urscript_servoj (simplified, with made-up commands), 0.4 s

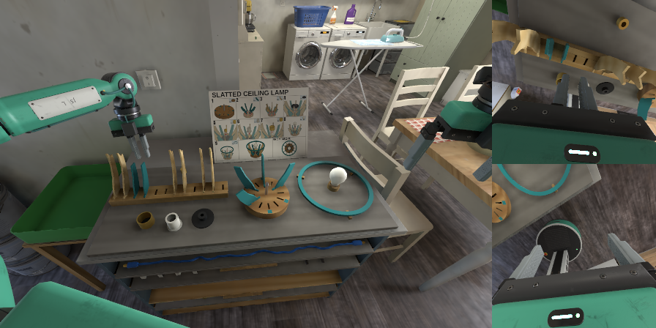R joints 122 56 -101 112 -68 98 -124, 499 -278 338, 0 0 -100, 0 -100 0, 110. L joints 104 67 -106 89 -72 97 -131, 547 471 183, -23 -14 -96, 47 -88 1, 17. Torso joints 666. Base. Head 14 42. Camera 136 21 604, 72 18 -67, 24 -97 0
right: servoj([2.1271, 0.9820, -1.7604, 1.9609, -1.1837, 1.7092, -2.1643])
right: rq_move(0)
left: servoj([1.8190, 1.1746, -1.8545, 1.5535, -1.2629, 1.6850, -2.2885])
left: rq_move(215)
set_torso([0.666])
set_base([0.000, 0.000, 0.0000])
set_head([0.2457, 0.7369])

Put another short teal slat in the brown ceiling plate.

left: servoj([1.7325, 1.1715, -1.8677, 1.5098, -1.3399, 1.6295, -2.4817])
set_base([0.000, 0.000, -0.0003])
